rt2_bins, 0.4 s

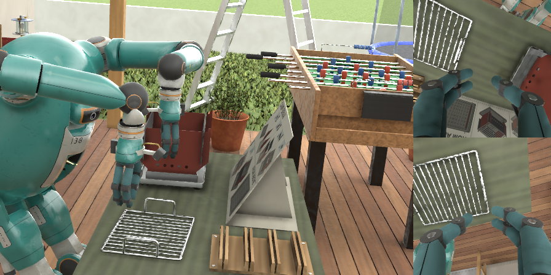R 469 -395 144, 0 0 -100, 3 -100 0, 30, tips 0 -24 145, 12 23 146, -12 23 146. L 446 -84 163, 0 0 -100, -53 85 0, 30, tips 0 24 146, 12 -23 147, -12 -23 146. Base. Camera 1009 -1652 708, -27 92 -29, 95 30 7

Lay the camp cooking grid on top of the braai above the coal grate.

0 146 126 99 128 129 151 195 128 128 128 128 128 128 128 128 128 135 88 89 129 128 78 195 128 128 128 128 128 128 128 128 128 128 128 128
